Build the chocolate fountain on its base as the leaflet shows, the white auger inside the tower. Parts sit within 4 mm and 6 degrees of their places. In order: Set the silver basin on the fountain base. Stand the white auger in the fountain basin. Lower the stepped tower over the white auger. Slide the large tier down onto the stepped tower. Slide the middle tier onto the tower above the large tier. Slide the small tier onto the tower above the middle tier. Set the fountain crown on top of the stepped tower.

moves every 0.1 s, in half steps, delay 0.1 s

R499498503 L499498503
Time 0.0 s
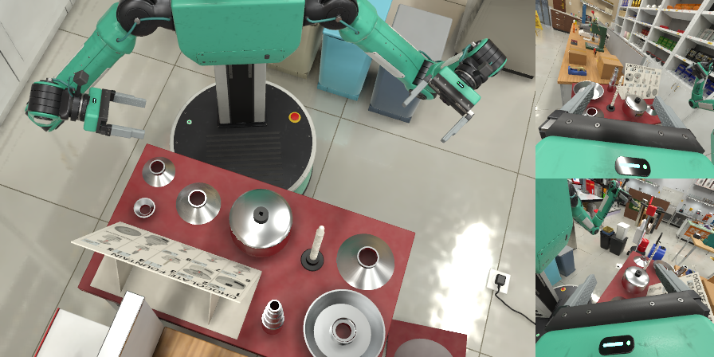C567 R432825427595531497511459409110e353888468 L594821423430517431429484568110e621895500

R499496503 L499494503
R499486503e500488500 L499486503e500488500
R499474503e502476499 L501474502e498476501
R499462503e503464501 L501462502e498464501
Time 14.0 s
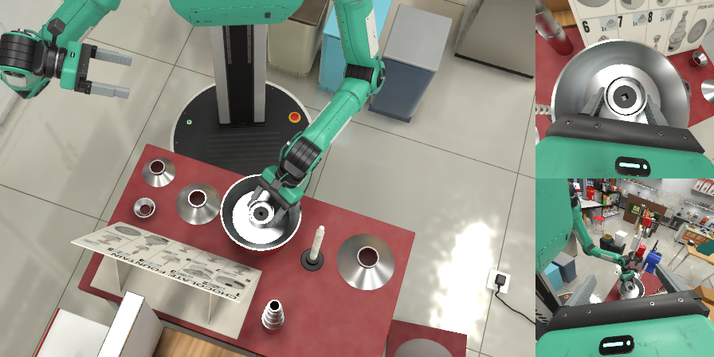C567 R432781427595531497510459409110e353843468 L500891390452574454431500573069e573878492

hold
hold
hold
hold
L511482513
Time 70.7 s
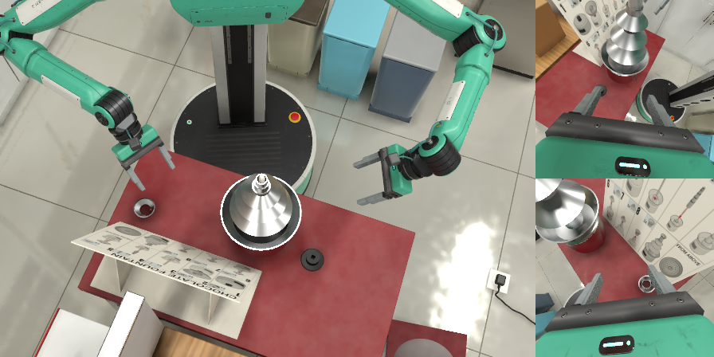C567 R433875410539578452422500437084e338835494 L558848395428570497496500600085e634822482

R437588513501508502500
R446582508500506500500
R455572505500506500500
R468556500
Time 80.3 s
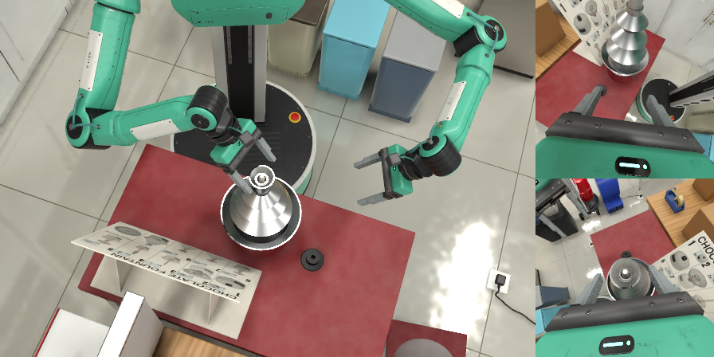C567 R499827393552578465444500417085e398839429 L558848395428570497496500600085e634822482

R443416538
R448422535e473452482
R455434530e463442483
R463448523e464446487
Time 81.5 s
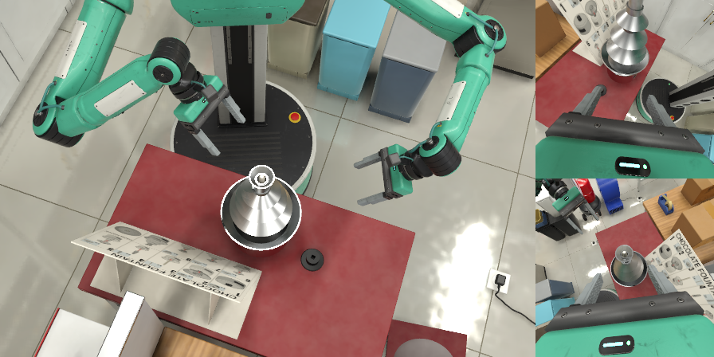C567 R483803404552578465444500417085e385822423 L558848395428570497496500600085e634822482

hold
hold
hold
hold
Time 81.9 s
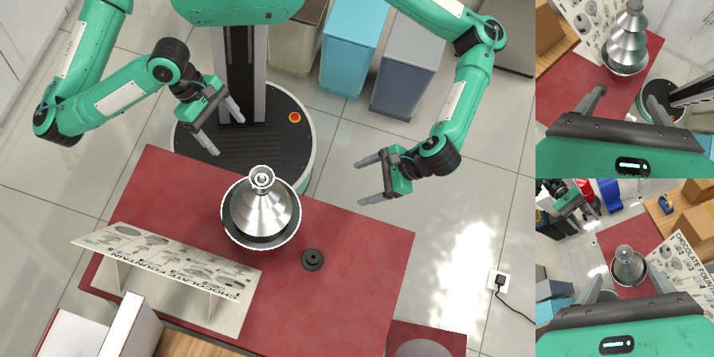C567 R483803404552578465444500417085e385822423 L558848395428570497496500600085e634822482

hold
hold
hold
hold
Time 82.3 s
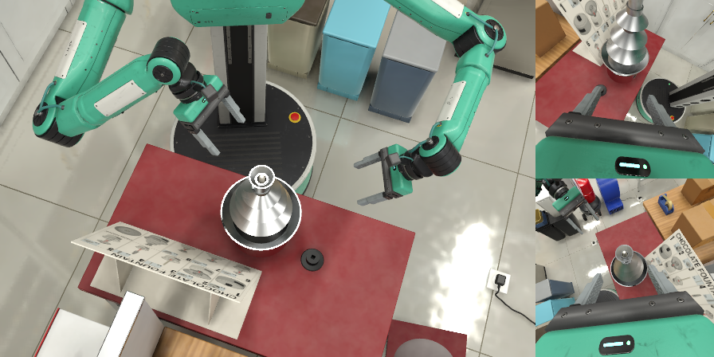C567 R483803404552578465444500417085e385822423 L558848395428570497496500600085e634822482

done
